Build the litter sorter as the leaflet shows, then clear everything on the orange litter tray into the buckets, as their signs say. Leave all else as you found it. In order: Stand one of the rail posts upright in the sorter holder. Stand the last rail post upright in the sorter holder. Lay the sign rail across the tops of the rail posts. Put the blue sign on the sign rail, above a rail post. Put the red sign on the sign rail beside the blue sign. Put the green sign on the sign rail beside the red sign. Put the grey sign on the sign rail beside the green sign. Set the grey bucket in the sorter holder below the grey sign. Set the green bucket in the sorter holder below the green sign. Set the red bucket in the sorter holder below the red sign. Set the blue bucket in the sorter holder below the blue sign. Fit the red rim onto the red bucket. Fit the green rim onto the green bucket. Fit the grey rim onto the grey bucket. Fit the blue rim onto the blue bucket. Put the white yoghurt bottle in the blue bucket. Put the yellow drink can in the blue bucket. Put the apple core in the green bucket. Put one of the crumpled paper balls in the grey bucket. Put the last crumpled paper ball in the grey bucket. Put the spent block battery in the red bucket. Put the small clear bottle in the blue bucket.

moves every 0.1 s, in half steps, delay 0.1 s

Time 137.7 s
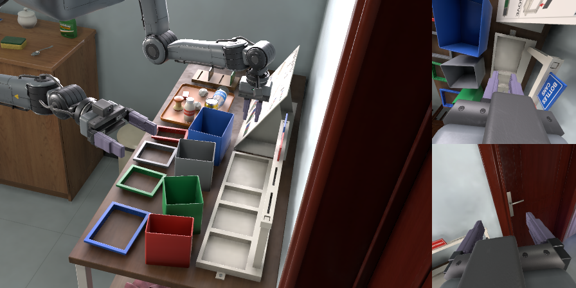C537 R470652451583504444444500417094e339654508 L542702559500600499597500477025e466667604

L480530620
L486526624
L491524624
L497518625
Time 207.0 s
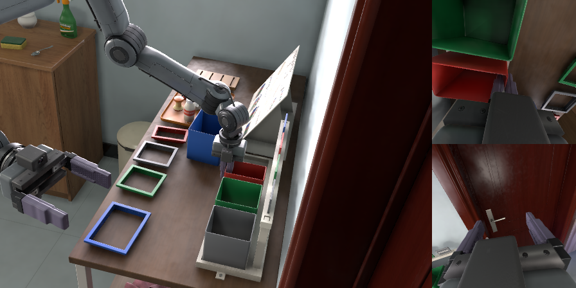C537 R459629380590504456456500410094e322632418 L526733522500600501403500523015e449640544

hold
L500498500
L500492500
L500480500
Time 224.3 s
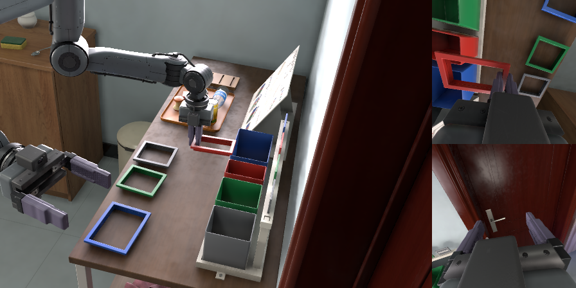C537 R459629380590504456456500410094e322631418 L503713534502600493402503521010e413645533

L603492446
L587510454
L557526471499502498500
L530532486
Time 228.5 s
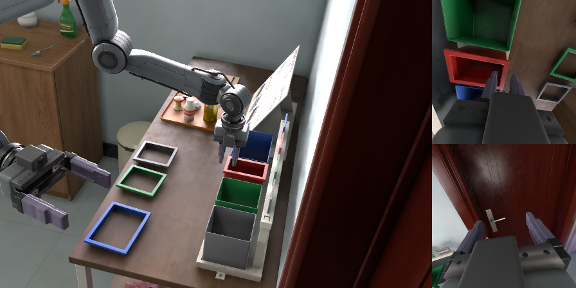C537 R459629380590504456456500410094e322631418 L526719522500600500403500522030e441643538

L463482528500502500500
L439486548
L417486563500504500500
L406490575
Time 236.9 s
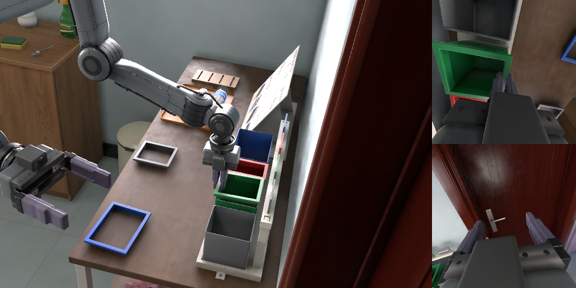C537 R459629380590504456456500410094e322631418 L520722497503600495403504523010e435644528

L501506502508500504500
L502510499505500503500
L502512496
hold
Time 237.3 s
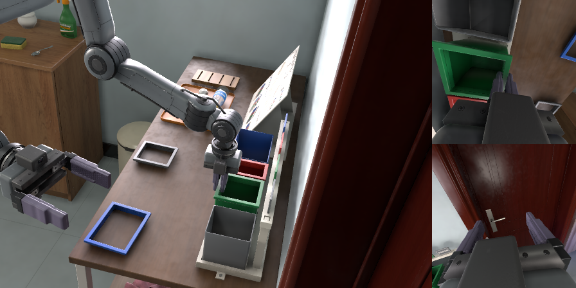C537 R459629380590504456456500410094e322631418 L520724497500600501403500523010e439643528

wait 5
L499502498
hold
hold
L497502500500500500520
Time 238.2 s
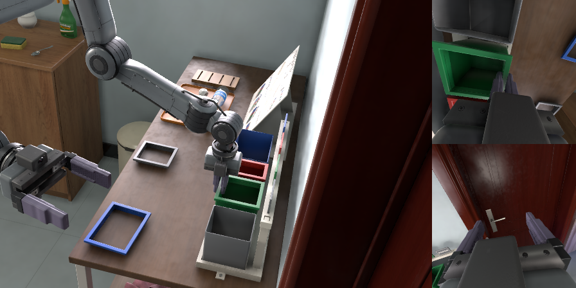C537 R459629380590504456456500410094e322631418 L520725496500600501403500523010e440643528

hold
hold
L500502500
hold
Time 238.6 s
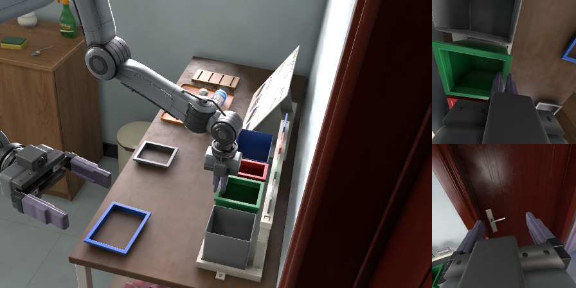C537 R459629380590504456456500410094e322631418 L520725496500600501403500523010e439643528

hold
L500492500
L500480500
L500468500
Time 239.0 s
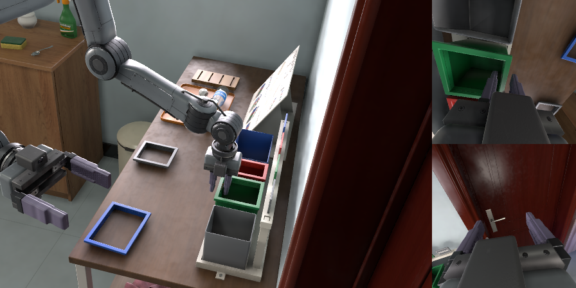C537 R459629380590504456456500410094e322631418 L520724496500600501403500523030e439643528

L500462500
L491470508
L478486521
L456504541
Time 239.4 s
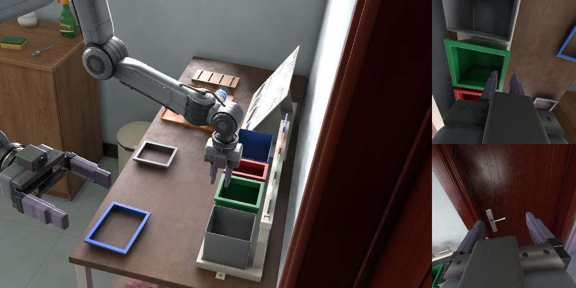C537 R459629380590504456456500410094e322631418 L519717497500600501403500523030e437644530

L435516559
L419526572
L413532580500502500500e405500524
L414538582500502500503e408494517
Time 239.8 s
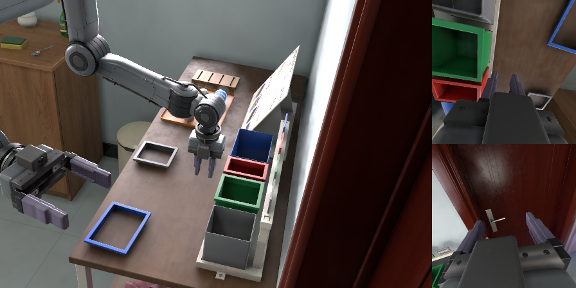C537 R459629380590504456456500410094e322631418 L506720509500600501403500523030e422645536

L416548583
L423556585
L428560586
L431552589500502500500
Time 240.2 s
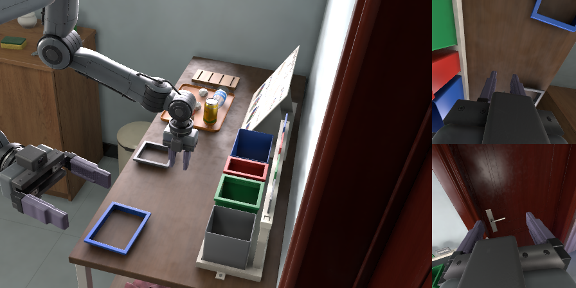C537 R459629380590504456456500410094e322631418 L488730527500600501403500524033e404643539

L427536594
L424518600
L423506601e452482496
L427500597e460484492
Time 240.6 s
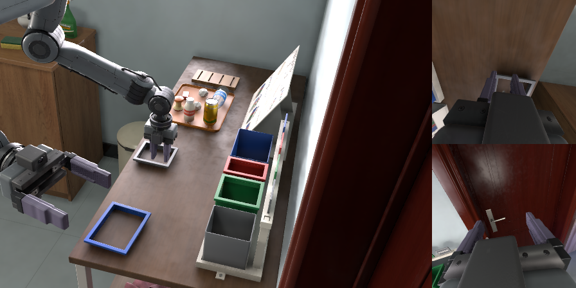C537 R459629380590504456456500410094e322631418 L471738548500600501403500524033e393640541

L432498587
L445500574
L463504552
L479508528
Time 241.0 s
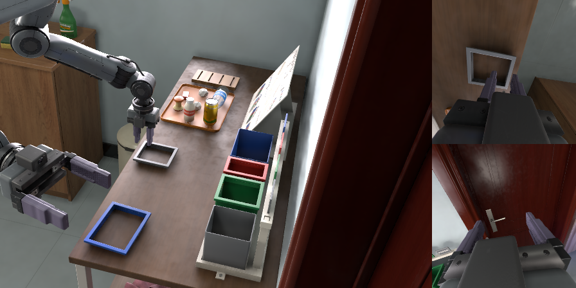C537 R459629380590504456456500410094e322631418 L458738566500600501403500524033e385637541

L491512510
L498510504
L501506502
L502504499
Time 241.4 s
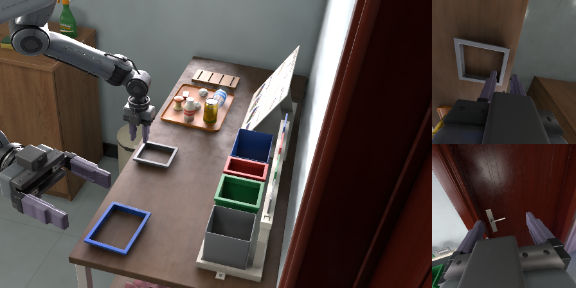C537 R459629380590504456456500410094e322631418 L454741572500600501403500525033e385636543

hold
hold
hold
hold
L500512500
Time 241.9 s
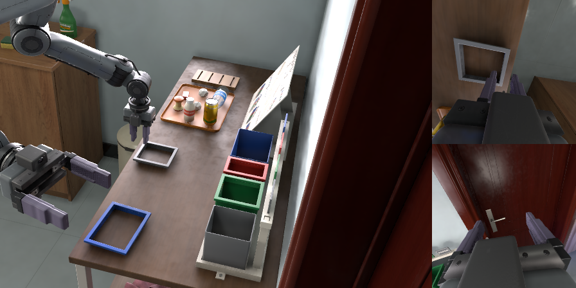C537 R459629380590504456456500410094e322631418 L454741571500600501403500525033e386637543

L498526501500502500500
L498544501e519508510
L500556500e527510511
L502548499e527510511
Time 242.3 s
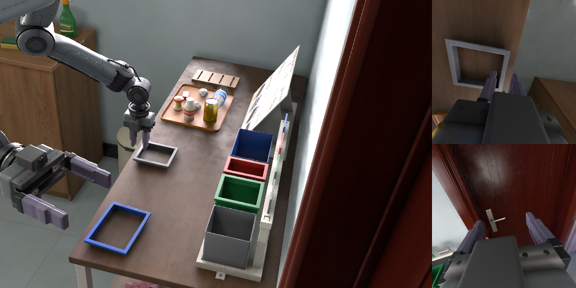C537 R459629380590504456456500410094e322631418 L454749572500600500403500525033e388638545

L501530502
L498514501
hold
hold
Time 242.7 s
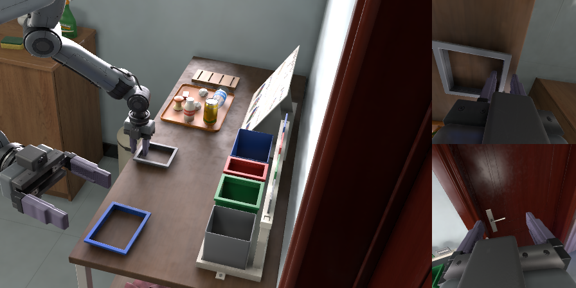C537 R459629380590504456456500410094e322631418 L454754572500600501403500525033e392639546

L500500500500500500467
hold
hold
hold
hold
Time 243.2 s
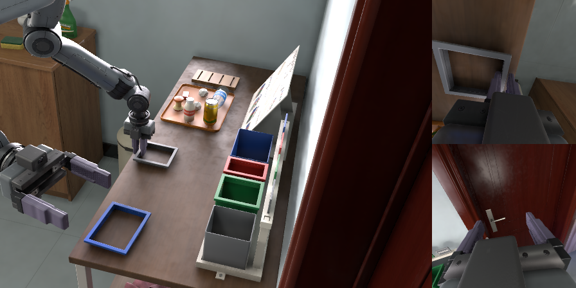C537 R459629380590504456456500410094e322631418 L454754572500600501403500525010e392639546

hold
L500498500
L500486500
L500472500
L500466500
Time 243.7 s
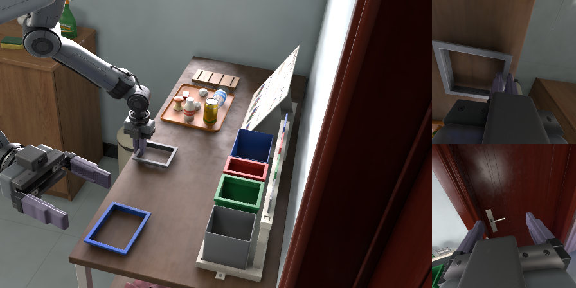C537 R459629380590504456456500410094e322631418 L454753572500600501403500525010e391639546

L500468500
L500482500
hold
hold
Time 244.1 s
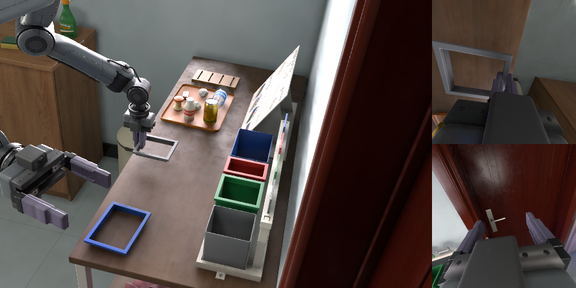C537 R459629380590504456456500410094e322631418 L454747572500600501403500525010e388637545

hold
hold
hold
L502498499
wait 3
L509494492
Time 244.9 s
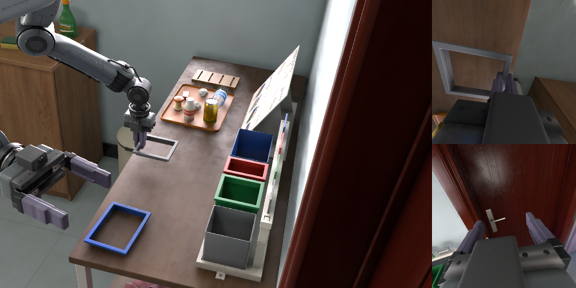C537 R459629380590504456456500410094e322631418 L454747571500600501403500525010e388638545

L522486479
L544478459499500498500e510506481
L562474440e519510476
L578470425e529514479
